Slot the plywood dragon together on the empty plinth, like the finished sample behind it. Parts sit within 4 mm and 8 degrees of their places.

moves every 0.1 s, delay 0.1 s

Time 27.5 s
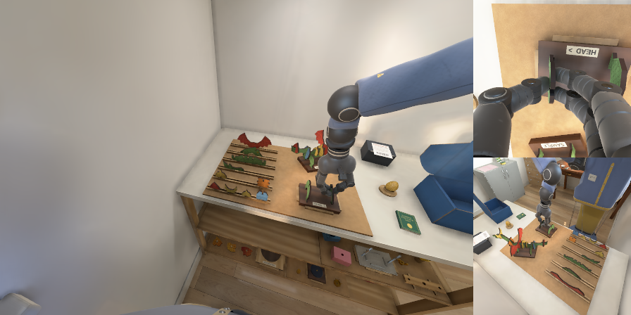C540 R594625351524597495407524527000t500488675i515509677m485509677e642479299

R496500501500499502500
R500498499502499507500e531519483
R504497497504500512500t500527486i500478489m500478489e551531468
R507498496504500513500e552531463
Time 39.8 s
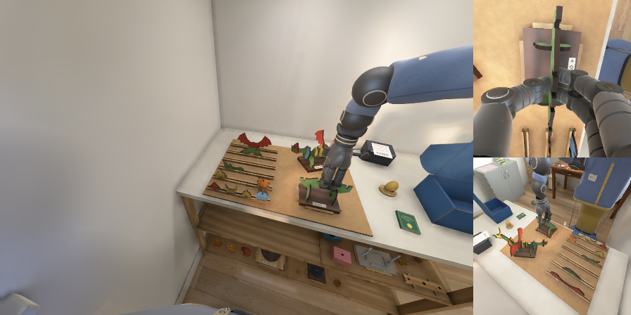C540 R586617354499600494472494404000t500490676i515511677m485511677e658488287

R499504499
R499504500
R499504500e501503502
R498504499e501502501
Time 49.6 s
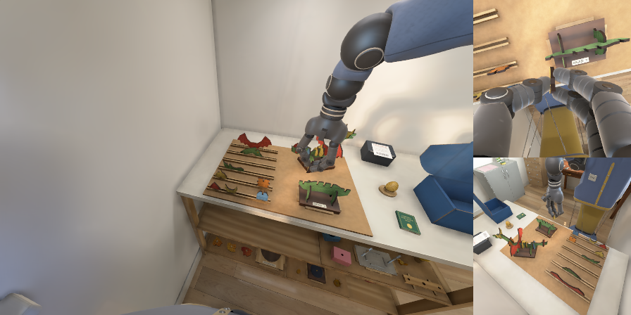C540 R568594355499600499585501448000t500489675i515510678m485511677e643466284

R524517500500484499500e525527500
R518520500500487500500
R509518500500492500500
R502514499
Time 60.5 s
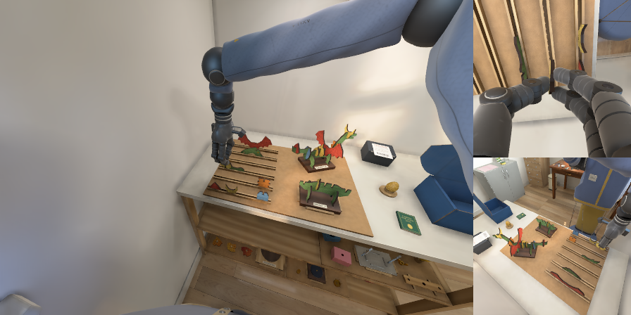C540 R491605378498600501450500414000t500488676i515510677m485510678e592488335

R543474487499519499500e536476473
R545478486499519500500e541487476
R547482487499519500500
R548485487499519499500e541492474
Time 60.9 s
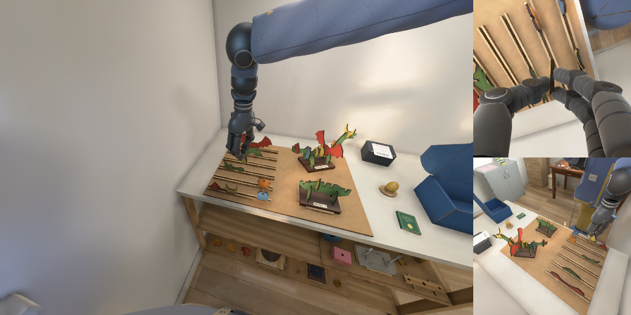C540 R507595374498600501430499429000t500488676i515510677m485510678e604481326

R548488486499519499500e535483468
R547490485500519499500e536486467
R548491485500519499500e540496471
R549494486499519500500e542504473
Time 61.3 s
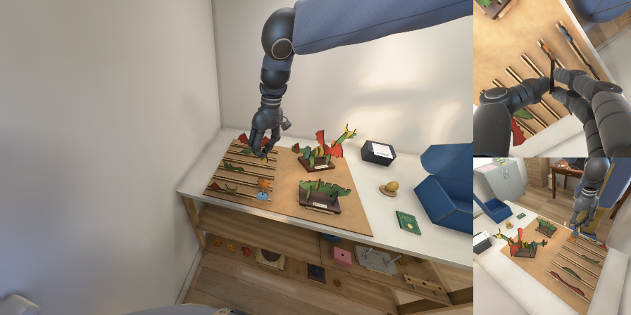C540 R530590368498600502411499454000t500488676i515510677m485510678e625475311

R550495487499519500500e541506472
R549498486499520499500e539506471
R548499486500520499500e531495465
R548501486500519499500e528493464
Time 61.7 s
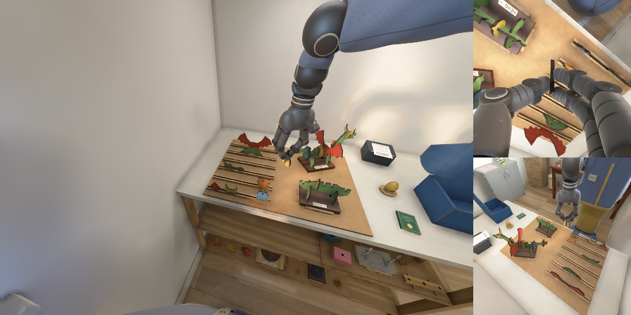C540 R551589363498600501402498481000t500488676i515510677m485510678e641476297

R548502486499519499500e531502467
R548506486499519499500e534512470
R548510487499519499500e534516472
R544514488500517499500e531518475
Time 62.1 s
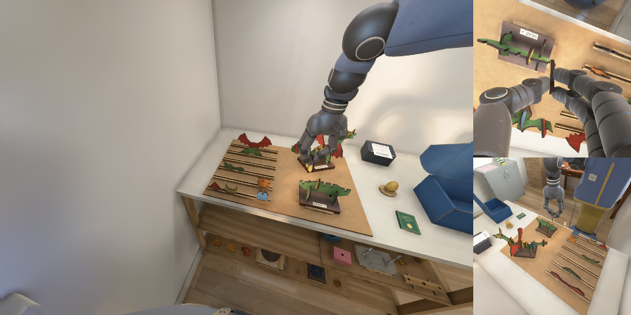C540 R572591357499600501400499508000t500488676i515510677m485510678e655479284

R535518490500515499500e525518482
R523520492500511499500e518517491
R511518496e511514499
R502513498e505509503
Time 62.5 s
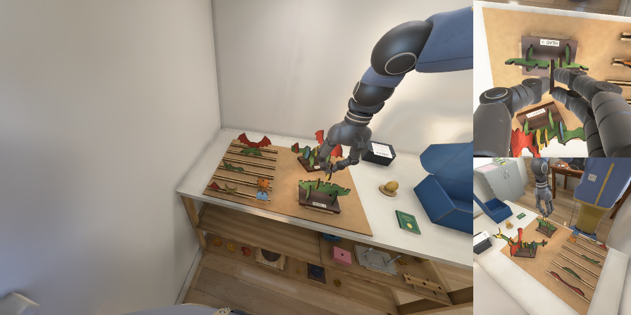C540 R586599354499600502404499527000t500488676i515510677m485510678e662485279

R499507499
R498501499500500500500
hold
hold
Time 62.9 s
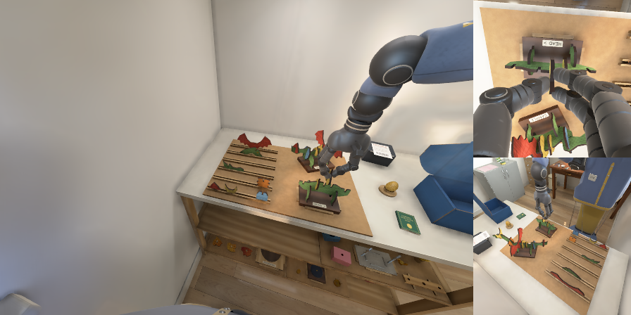C540 R586602354499600502404499527000t500488676i515510677m485510678e663486280

hold
hold
R498498500
hold
hold
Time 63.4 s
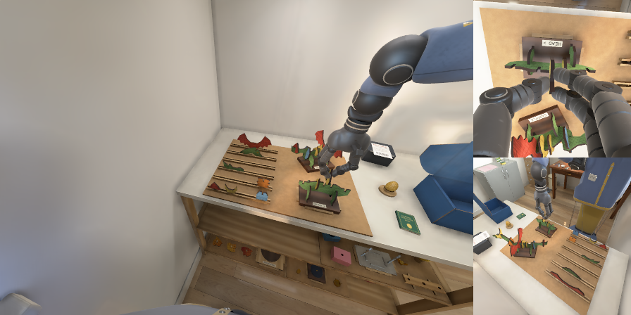C540 R586602354499600502404499527000t500488676i515510677m485510678e662486280

hold
R499500499500501500500
R498501499501502501500
R498503499
R498504500
R498504500
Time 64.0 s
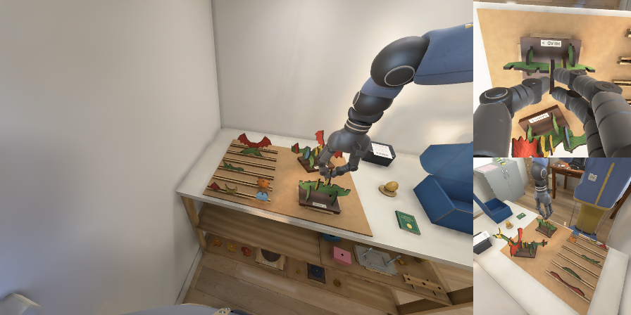C540 R586603354498600502404498529000t500488676i515510677m485510678e663488280

R498504500
R499504499
R499505499
R499505499
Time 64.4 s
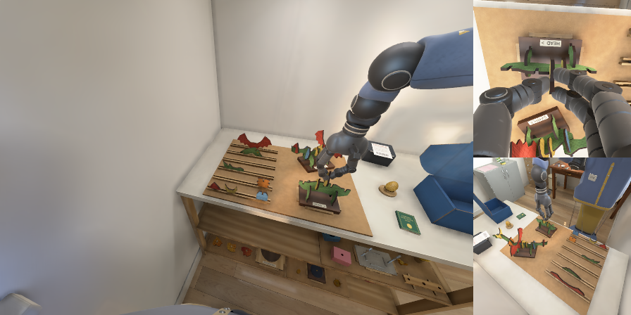C540 R586605354498600502404498529000t500488676i515510677m485510678e664489281

R498505499
R498504499t500527485i500478488
R499504499
R499504499
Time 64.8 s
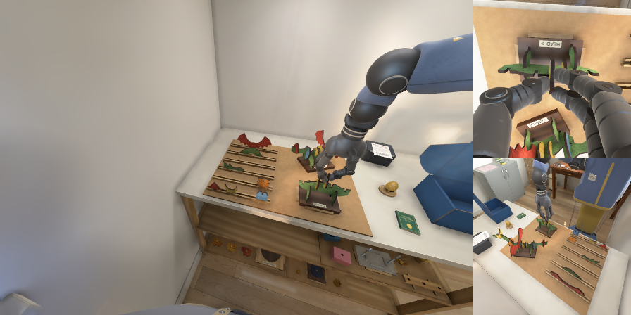C540 R586608354498600502404498529000t500488676i515510677m485510678e664491282

R499504500
R499504500
R499504499e501503500
R499504499e501502500
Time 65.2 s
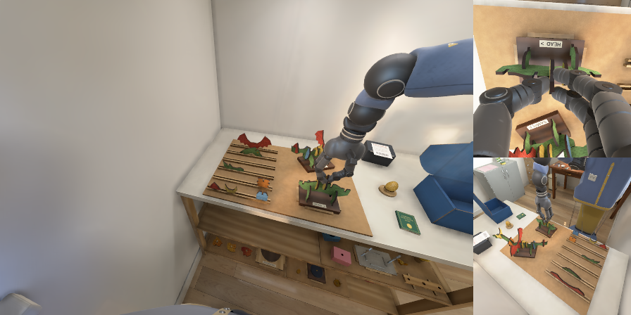C540 R586610354498600502404498529000t500488676i515510677m485510678e664492282

hold
hold
hold
Rt500517492i500487494m500485494
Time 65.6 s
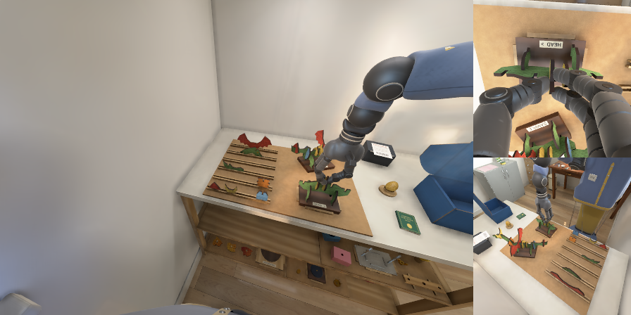C540 R586611354498600502404498529000t500488676i515510677m485510678e664491282

Rt500503499i500498499m500497499
Rt500499500i500501500m500501500
Rt500497500i500502500m500502500
R498499499t500497500i500503500m500503500
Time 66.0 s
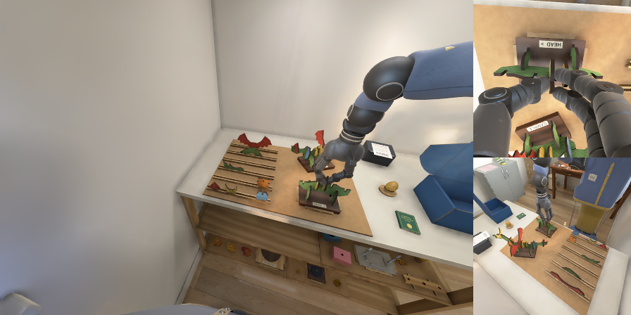C540 R586611354498600502404498529003t500486676i515512678m485512679e664491282

Rt500496500i500504500m500506500
Rt500495500i500504500m500505499
Rt500494500
Rt500495501i500502500
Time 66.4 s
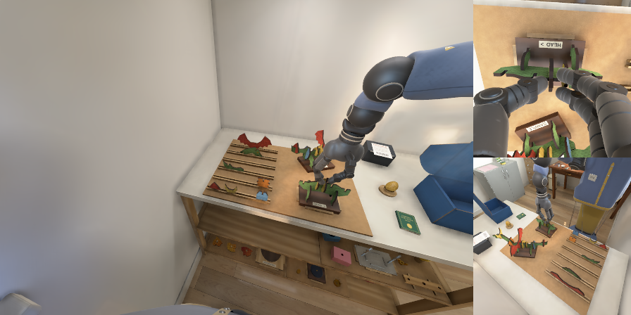C540 R586611354498600502404498529014t500481676i515516678m485517678e664491282

Rm500501500
hold
Rt500501500
Rt500503500
hold
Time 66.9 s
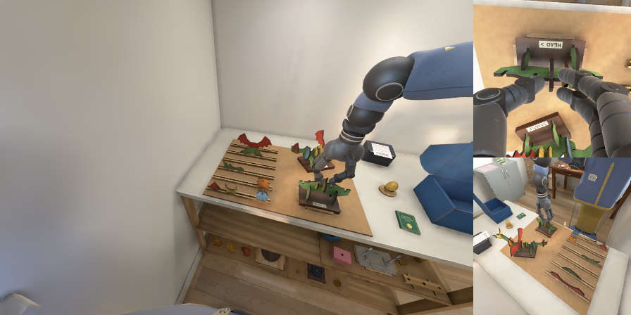C540 R586611354498600502404498529016t500479677i515517678m485518678e664491282

hold
hold
R499490499
R499479500500499500500
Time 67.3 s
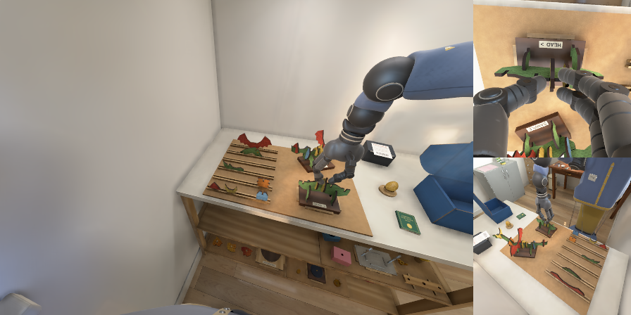C540 R586610354498600502404498529015t500481677i515517678m485518678e664491282

R497467504500495500500
R493461510500490500500e490480495
R487464519500485499500
R483471528500482499500
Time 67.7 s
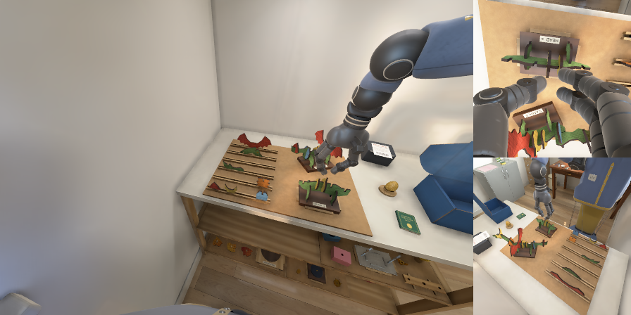C540 R583596358498600503401498516014t500481677i515517678m485518678e659483281

R480480534499481499500
R479485536500481500500
R478489537500481500500e471490527
R478491537501481500500
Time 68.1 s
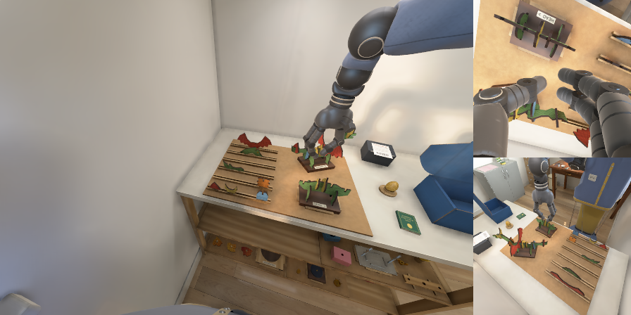C540 R576590371498600501400498492014t500481677i515517678m485518678e651479289

R476494538501481499500
R476496538501481499500
R477498538501481499500
R478500537501481500500e467498527
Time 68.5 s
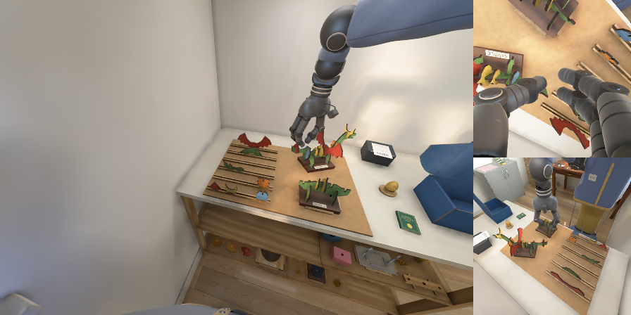C540 R566588389499600500408499462014t500481677i515517678m485518678e633475304

R478501537501481500500
R477502538501481500500
R477504537501481499500
R477505537501481499500
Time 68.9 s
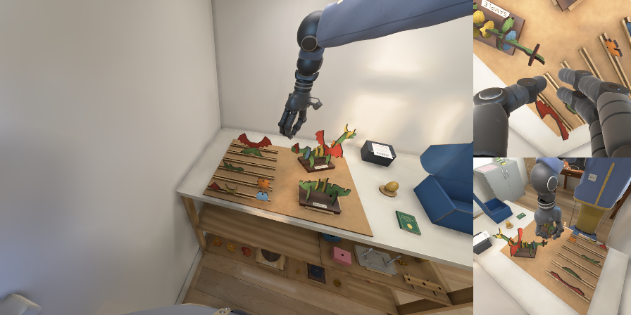C540 R558589403499600500420499440014t500481677i515517678m485518678e622475312

R477506537502481500500
R477507537502481500500e461507524
R479509537502481499500
R477511536501481499500
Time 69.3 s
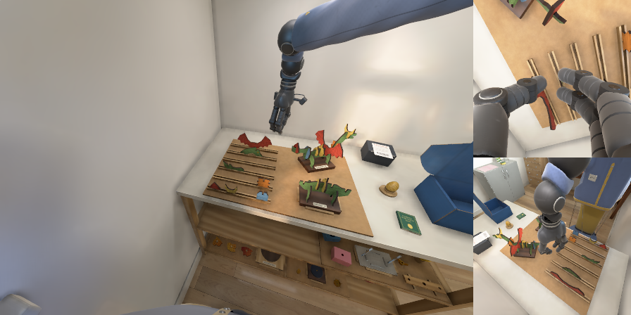C540 R549592419499600500439500421014t500481677i515517678m485518678e605476322

R478515535501481500500
R480518533501481500500
R484520527502484500500
R487522520502487500500e486527520
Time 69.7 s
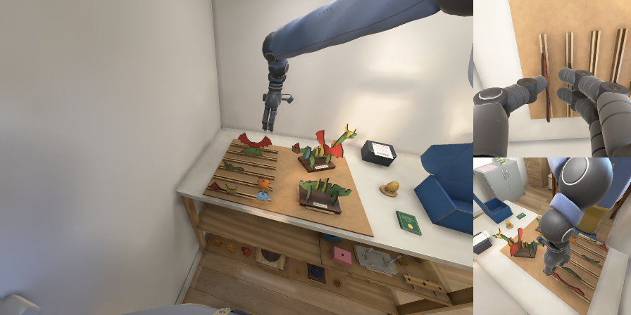C540 R540600434499600500466500406014t500481677i515517678m485518678e586484334

R493519510502493500500e497525516
R498516503501497500500
R499508499
hold
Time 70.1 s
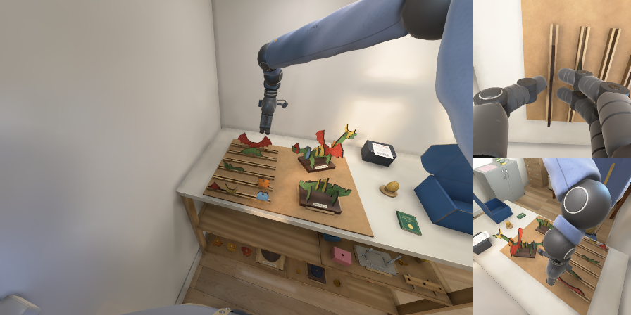C540 R539607437499600501472501404014t500481677i515517678m485518678e586490337

R498499499
hold
hold
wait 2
R500498498
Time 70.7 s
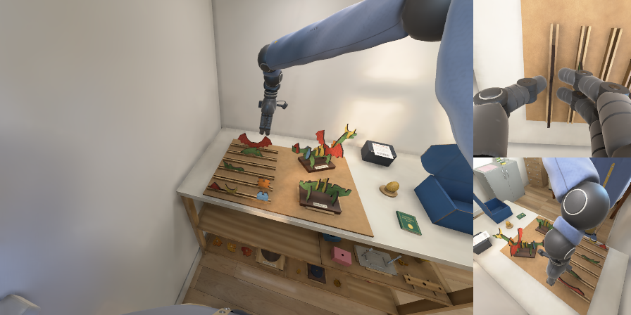C540 R539608437499600501472501404014t500481677i515517678m485518678e586490337

hold
R499499499
hold
hold
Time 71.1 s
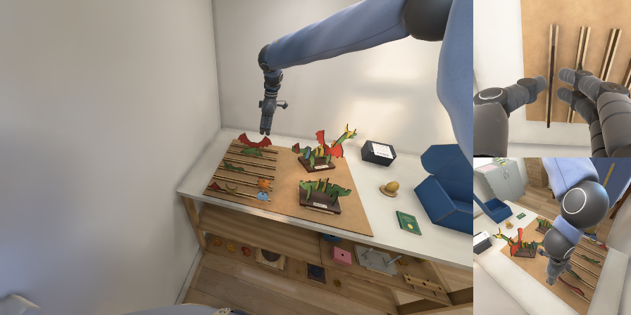C540 R539607437499600501472501404014t500481677i515517678m485518678e586490337

R499504500t500497500i500503500m500503500
R499511500
R499519500499500499500
R499524500
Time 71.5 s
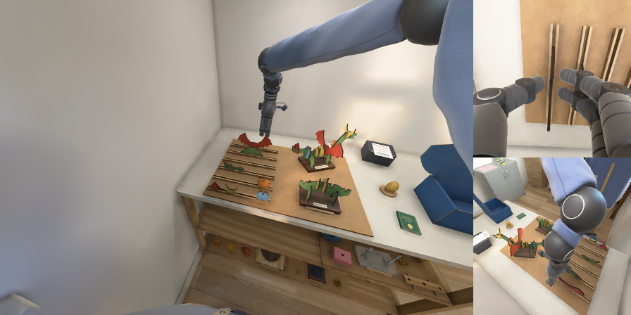C540 R539612437500600501472501404020t500478677i515520678m485520678e586493339

R498527500
R499525499500500500500
R499522498
R499518499
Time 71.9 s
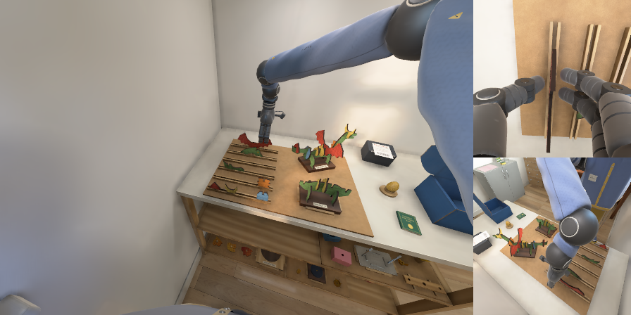C540 R539623437500600500472500404020t500478677i515520678m485521678e586499342

R498513499
R498509499
R499504499
hold
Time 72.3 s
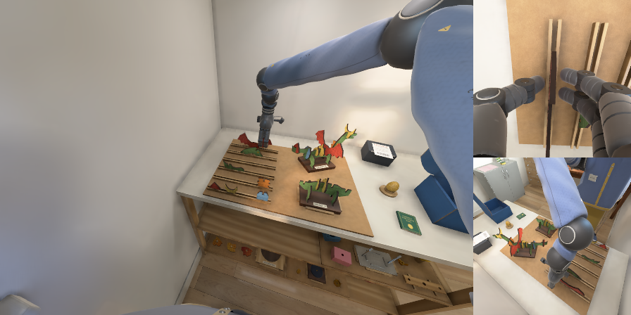C540 R539628437500600500472500404020t500478677i515520678m485521678e587502343

hold
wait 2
Rt500505500i500496500m500497500
Rm500496500
Rt500505500i500496500m500496500
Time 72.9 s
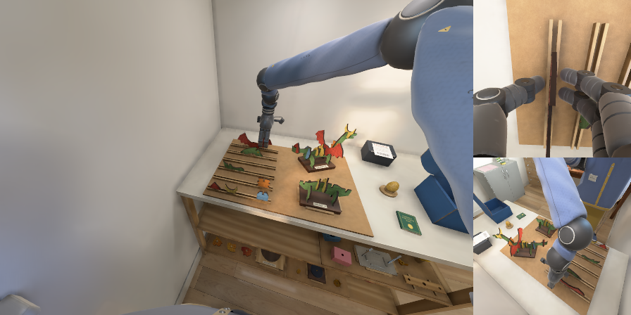C540 R539628437500600500472500404016t500480677i515519678m485519678e587502343

Rt500505500i500495500m500496500
Rt500505500m500496500
Rt500505500i500495500m500496500
Rt500505500i500495500m500496500
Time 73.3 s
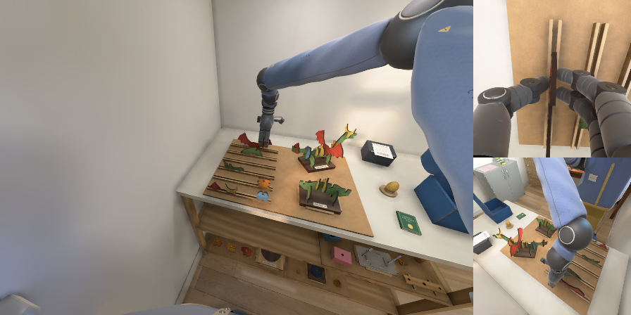C540 R539628437500600500472500404005t500486677i515514678m485514678e587502343

Rt500501500i500501500m500496500
Rt500506497i500496498m500497499
Rt500517491i500487494m500489495
Rt500527485i500478490m500481491
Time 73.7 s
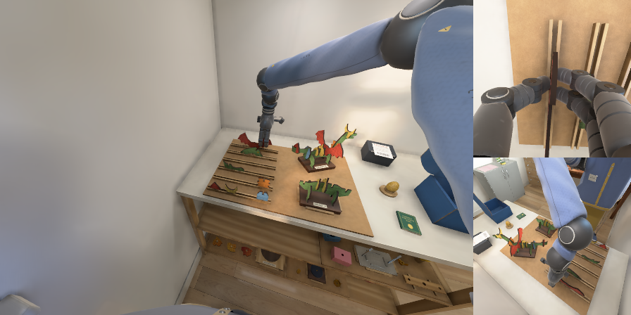C540 R539627437500600500472500404003t500488677i515513678m485513678e587502343

Rt500529483i500477489m500478489
R499497499t500528484
R499489499i500477489
R499479499500501500500
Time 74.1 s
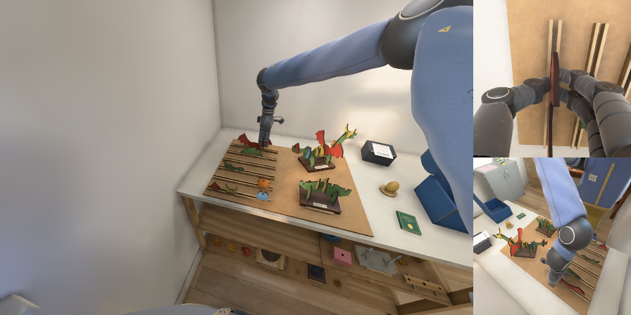C540 R539627437500600500472500404000t500490676i515512677m485512677e587501342

R501466495500504500500
R504457489500508500500e505477488
R509455478500513500500
R513460468500517500500
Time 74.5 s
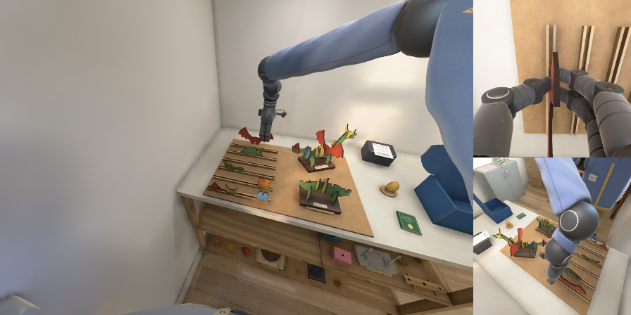C540 R540615435500600500467500406000t500490676i515512677m485512677e589494339

R518466462499520500500
R520471459499520500500
R520476457499520500500
R520478455499520500500e538488474
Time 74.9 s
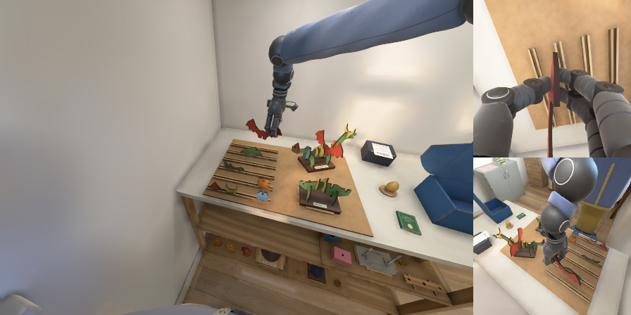C540 R548600419500600501441501420000t500490676i515512677m485512677e609483326

R521480454499520500500
R521481454499519500500
R522484453498519500500
R522485453498520500500
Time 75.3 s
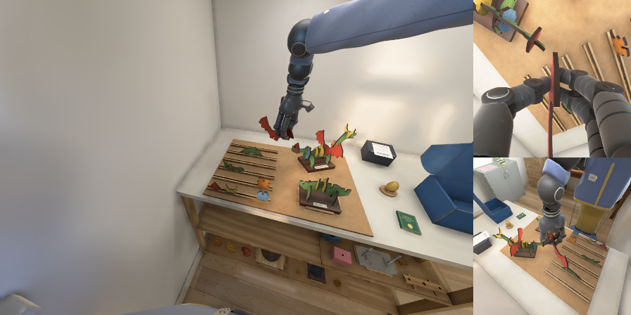C540 R557591401500600502421501439000t500490676i515512677m485512677e626479313

R522488453498520500500e534494468
R522489452499519500500e527483462
R522490451499519500500e526484461
R522491451499520500500e531494463
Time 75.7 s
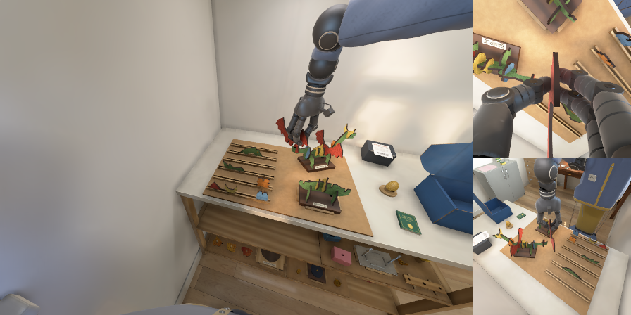C540 R567587381500600501407500464000t500490676i515512677m485512677e639473297

R522495451498520500500e534504465
R523497452498520500500e534507465
R523500452499519500500e534509464
R522503451499519500500e534511464
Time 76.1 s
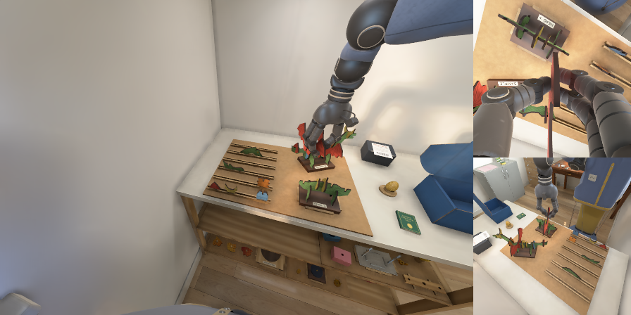C540 R577585362500600501400500492000t500490676i515512677m485512677e653475281

R521509452499519500500e532515466
R520515456499519500500e530517468
R516522466499517500500
R510526476498513500500
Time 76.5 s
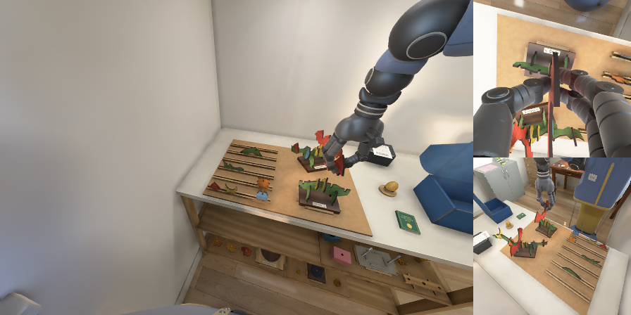C540 R586590343499600501402499519000t500490676i515512677m485512677e665481269

R504524488499507500500
R500517495499503499500
R499508499
Rt500527485m500477489
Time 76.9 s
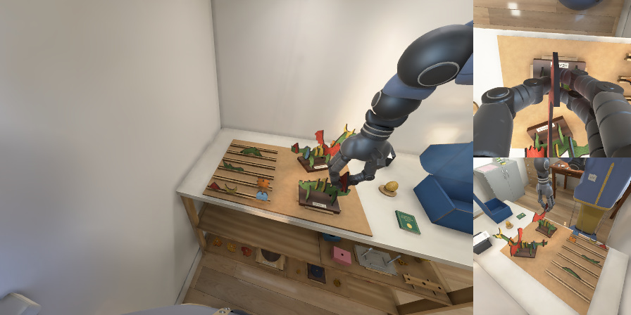C540 R588599339500600500404500528000t500490676i515512677m485512677e667486270

R499499499
hold
R499499499501500501500
R500500500502500503500
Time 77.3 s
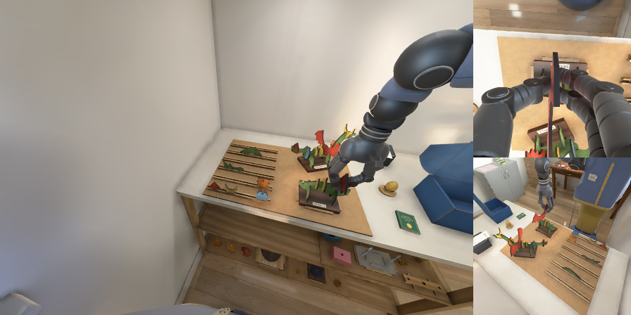C540 R588600339500600500404500528000t500490676i515512677m485512677e668486270

R501502499503501505500
R501504498
R500505498501500502500
R498505500
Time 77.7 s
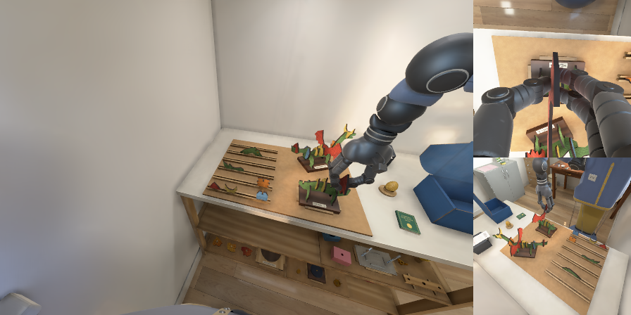C540 R589601339495600503404494529000t500490676i515512677m485512677e672491266

R498505500e502503499
R498504499
R498504499
R499505499
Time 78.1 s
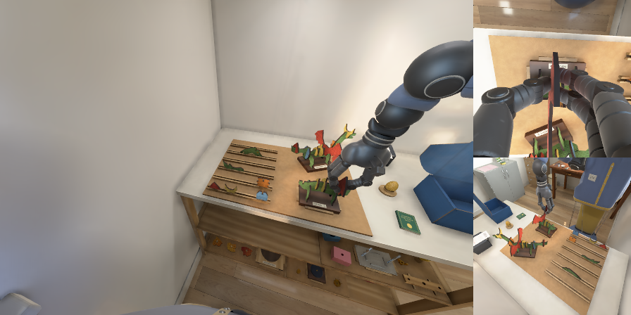C540 R589604339494600503404494529000t500490676i515512677m485512677e672491266

R499505499
R499504499
R499504499
R499504499
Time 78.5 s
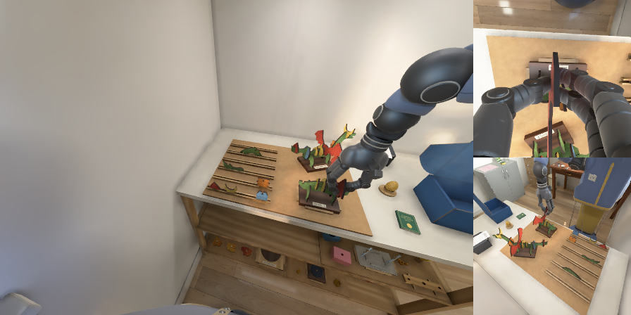C540 R589606339494600503404494529000t500490676i515512677m485512677e672492267

R499505500
R498505500
R498505500
R499504499
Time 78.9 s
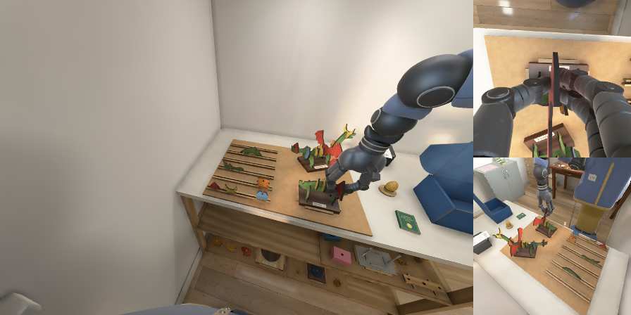C540 R588609339494600503404494529000t500490676i515512677m485512677e673494269

R499504499
hold
hold
hold
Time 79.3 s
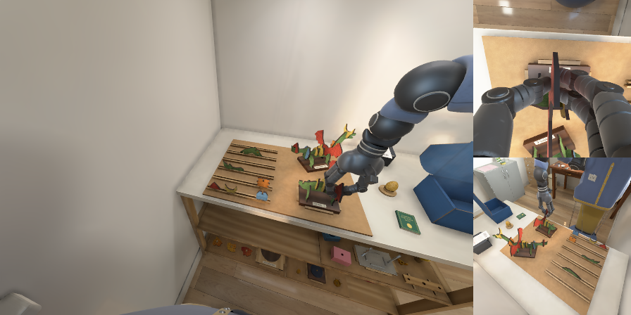C540 R589611339494600503404494529000t500490676i515512677m485512677e673495269

hold
Rt500523488i500480491m500480490
Rt500510496i500492497m500491497
Rt500499500i500501500m500501500
Rt500498500i500502500m500502500
Rt500498500i500503500m500503500
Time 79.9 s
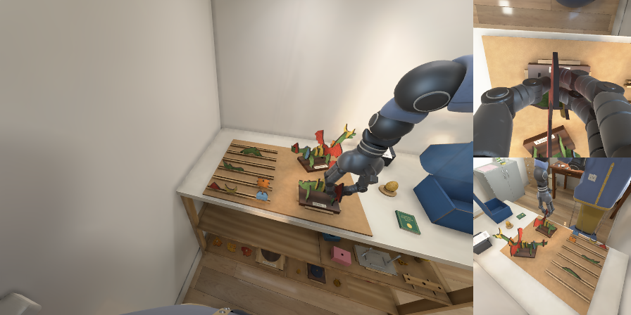C540 R589611339494600503404494529004t500487677i515514678m485514678e673495269

Rt500497500i500503500m500503500
Rt500494500i500504500m500504500
Rt500495500i500502500m500502500
hold
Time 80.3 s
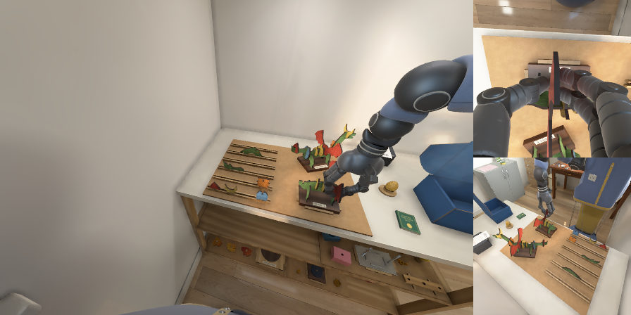C540 R589611339494600503404494529013t500482677i515517678m485517678e673495269

hold
hold
hold
hold
